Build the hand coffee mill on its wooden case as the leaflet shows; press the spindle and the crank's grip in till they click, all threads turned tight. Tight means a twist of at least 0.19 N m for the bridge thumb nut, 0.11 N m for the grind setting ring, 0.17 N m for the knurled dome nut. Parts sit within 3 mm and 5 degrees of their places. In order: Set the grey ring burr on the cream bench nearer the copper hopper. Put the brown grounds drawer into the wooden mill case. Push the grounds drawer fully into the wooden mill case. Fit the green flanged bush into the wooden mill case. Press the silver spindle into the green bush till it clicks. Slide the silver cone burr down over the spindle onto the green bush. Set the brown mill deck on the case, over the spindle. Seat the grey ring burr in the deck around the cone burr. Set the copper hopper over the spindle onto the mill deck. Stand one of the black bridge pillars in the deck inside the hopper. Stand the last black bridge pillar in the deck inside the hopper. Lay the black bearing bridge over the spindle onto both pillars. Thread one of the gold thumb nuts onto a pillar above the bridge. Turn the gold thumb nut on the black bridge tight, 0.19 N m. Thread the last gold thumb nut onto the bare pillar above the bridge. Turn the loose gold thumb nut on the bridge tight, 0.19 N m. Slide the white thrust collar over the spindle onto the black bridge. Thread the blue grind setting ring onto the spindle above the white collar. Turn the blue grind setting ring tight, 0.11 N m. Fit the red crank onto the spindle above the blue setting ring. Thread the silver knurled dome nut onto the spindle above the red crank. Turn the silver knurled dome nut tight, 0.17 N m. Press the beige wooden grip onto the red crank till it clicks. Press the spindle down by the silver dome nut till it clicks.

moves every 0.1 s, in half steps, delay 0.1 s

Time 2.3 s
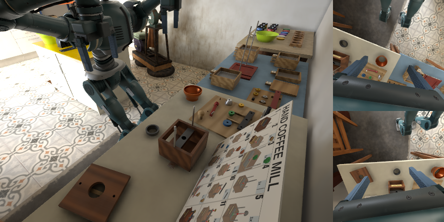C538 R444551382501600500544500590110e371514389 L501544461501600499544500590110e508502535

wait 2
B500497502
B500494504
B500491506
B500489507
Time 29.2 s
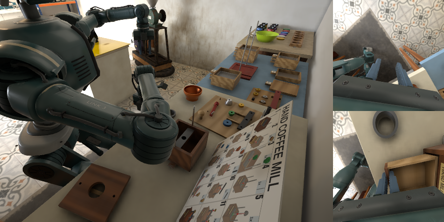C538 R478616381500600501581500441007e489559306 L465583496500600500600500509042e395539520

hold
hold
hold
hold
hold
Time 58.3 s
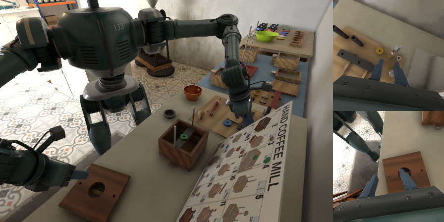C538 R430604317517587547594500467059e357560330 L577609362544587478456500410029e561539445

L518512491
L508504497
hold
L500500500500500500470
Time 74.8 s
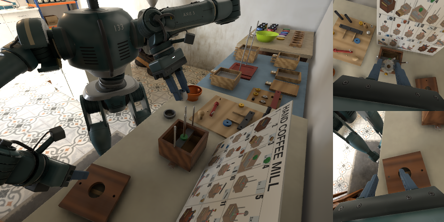C538 R430604317517587547594500467059e357560330 L505567354540587471442500419036e546517413

L490500490
hold
hold
hold
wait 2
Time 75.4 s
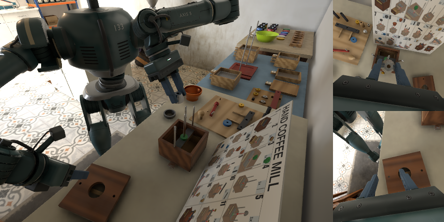C538 R430604317517587547594500467059e357560330 L505567354540587471441500419036e545517411

L502500499
L505500496
L508500494
L508500494
L508502494
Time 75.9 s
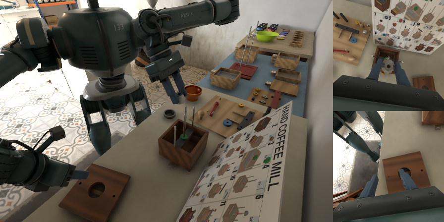C538 R430604317517587547594500467059e357560330 L506568353540587471441500419036e546518412

L508502494
L508502494
L508502494
L508502494
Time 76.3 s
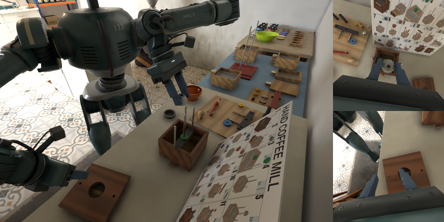C538 R430604317517587547594500467059e357560330 L508568351540587471441500419036e546518412

L508502494
L508502494
L508500494
L508500494
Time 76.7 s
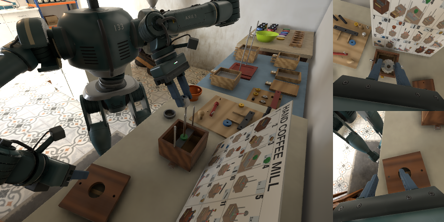C538 R430604317517587547594500467059e357560330 L509569350540587471441500419036e547519412

L508502494
L506504495
L503506498
L502508499
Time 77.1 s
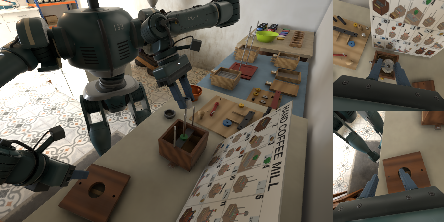C538 R430604317517587547594500467059e357560330 L511569349540587471441500419036e547520413

L501510502
L501512502
L498512501
L498510501
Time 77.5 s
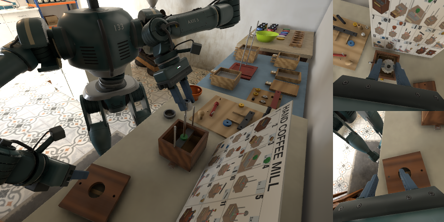C538 R430604317517587547594500467059e357560330 L511572349540587471441500419036e547521412

L498510501
L500510500
L500512500
L500510500
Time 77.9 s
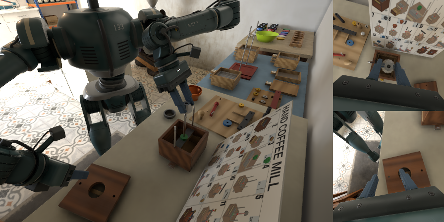C538 R430604317517587547594500467059e357560330 L511575349540587471441500419036e547522412

L500510500
L500510500
L500512500
L500512500
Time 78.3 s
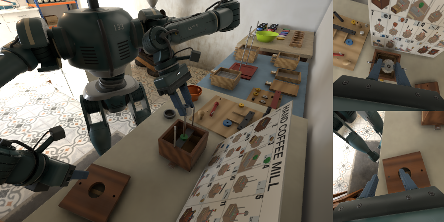C538 R430604317517587547594500467059e357560330 L511577349540587471441500419036e548523412

L500510500
L500510500
L500510500
L498510501
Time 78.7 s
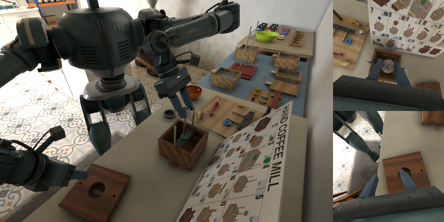C538 R430604317517587547594500467059e357560330 L511579349540587471441500419036e548524411

L498510501
L500510500
L500512500
L500508500
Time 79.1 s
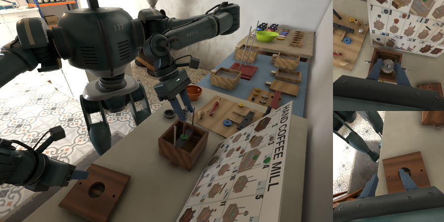C538 R430604317517587547594500467059e357560330 L511581349540587471441500419036e548526411

hold
L500500500
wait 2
L500518500
L500540500
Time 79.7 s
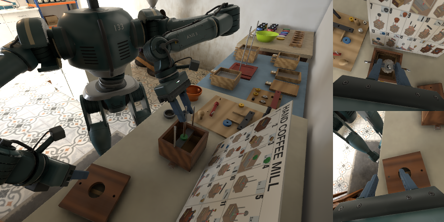C538 R430604317517587547594500467059e357560330 L511583349540587470441500419036e548527411

L498554501
L498558501e497522490
L498558501
L500552500
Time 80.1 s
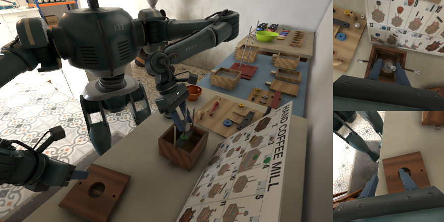C538 R430604317517587547594500467059e357560330 L511595349540587471441500419036e548532409

L500540500
L500526500
L500518500
L500514500
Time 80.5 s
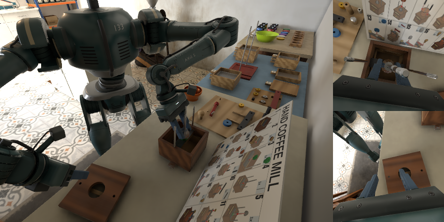C538 R430604317517587547594500467059e357560330 L511602349540587471441500419036e548535408

L500510500
hold
hold
L500502500500500500511
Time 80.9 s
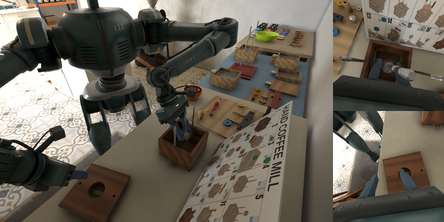C538 R430604317517587547594500467059e357560330 L511603349540587470441500419036e548536408

hold
hold
hold
R502512499 L497490502
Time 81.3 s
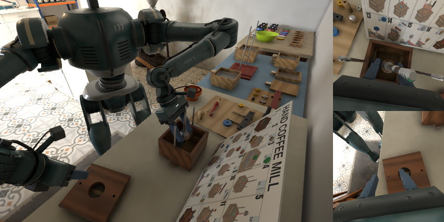C538 R430604317517587547594500467059e357560330 L511603349540587470441500419047e547536408

R506532498 L490472507
R508548497 L484454512
R506550498 L476442518
R502550499500502500500 L471436521
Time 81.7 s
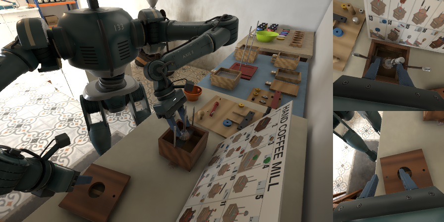C538 R431614316517586547594500467059e359563331 L507593352540587470441500419047e547532408

R500548500 L469434522
R500536500500500500460 L473438520e489460498
R500518500500500500460 L477446519
R500504500499500498460 L494460532500494500527
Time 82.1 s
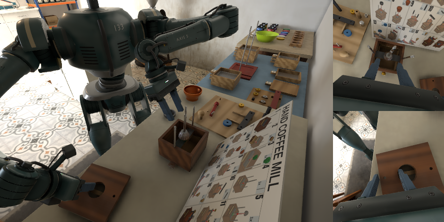C538 R431620316517586548594500466049e360566331 L502582356540587470441500419047e545524408

R500502500500500500490 L517476554500484500500
R500502500498500501490 L541492576500468500500e524488547
R500502500498500501490 L558504596500450500500e528480562
L568512606502434499500e525472568
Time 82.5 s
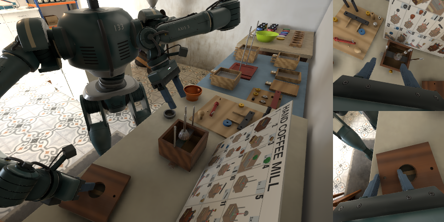C538 R431620316517586547594500466049e360566332 L509579371546586479460499409074e550521417

L570518612502424499500e520470572
L567522612502418499500e524482577
L567524612500416500500e528510586
L564528612501414502500
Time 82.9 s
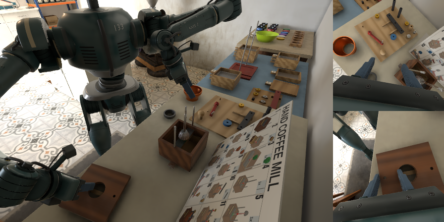C538 R431620316517586547594500466049e360566332 L525584396549587510522499402074e555519433

L562532611503414500500
L560536609502418499500
L559540608502422499500
L556546603502428499500
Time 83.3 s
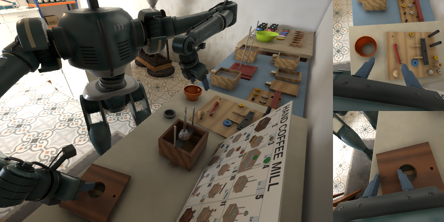C538 R431620316517586547594500466049e360566332 L536591416537587532567499426074e560531458

L550552595502434499500
L542552578502452499500
L531548556502472499500
L519534533502488499500
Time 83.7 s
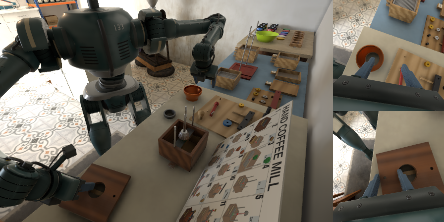C538 R431620316517586547594500466049e360566332 L545602433523587544589500454074e556544479

L509518513
hold
hold
hold
R500480500
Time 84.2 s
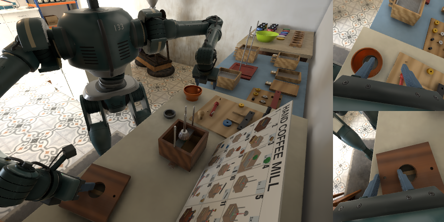C538 R431620316517586547594500466049e360566332 L545603434523587544589500455074e555545481

R504456502500504500500
R519428509499520498500
R532414516500540500500
R545406524500558500500
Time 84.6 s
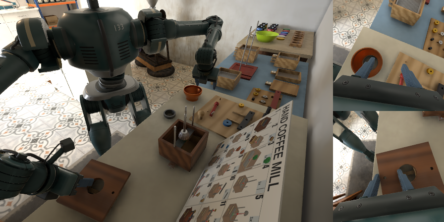C538 R433610317521587545591500458049e357562331 L545603434523587544589500455074e555545481

R554408530500568500500
R561414532499574498500
R565420534500580497500
R569426536502582499500e504464492
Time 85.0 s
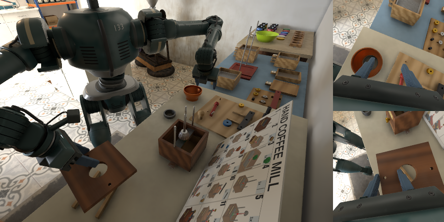C538 R445591323540587529560499420049e353556331 L545603434523587544589500455074e555545481

R570430538502584499500
R572434541502584499500
R574440543502584499500
R576448546500580500500
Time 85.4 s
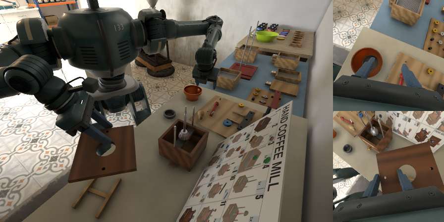C538 R461576333550587499497500400049e362547327 L545603434523587544589500455074e555545481

R577454548499576498500 L500500500
R577462550499568498500
R573472548500558497500
R560486541502538499500
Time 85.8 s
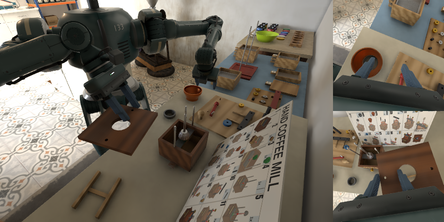C538 R475568342545587477455499411049e387538326 L545603434523587544589500455074e555545481

R542496531502520499500
R522500516500508500500
R510500507
hold
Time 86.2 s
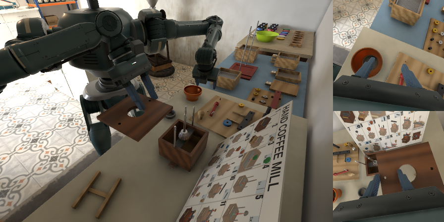C538 R483567347541586471443500418049e396536328 L545603434523587544589500455074e555545481

hold
hold
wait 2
R522500506
R545500514500502500500
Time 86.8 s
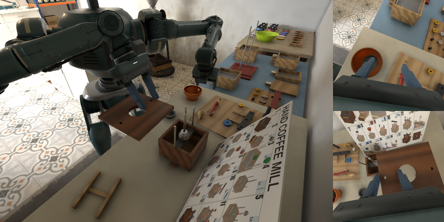C538 R484567348541586471443500418049e398536328 L545603434523587544589500455074e555545481

R564500523
R568500525
R569500524
R571500525
